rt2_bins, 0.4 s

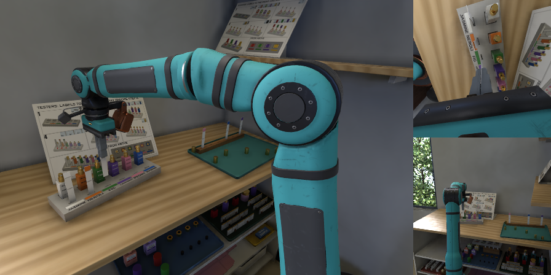R 604 421 156, 0 0 -100, 84 54 0, 0. Camera -93 339 488, 86 -34 -38, -35 -94 5

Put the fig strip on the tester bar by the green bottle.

0 128 128 102 128 128 128 255
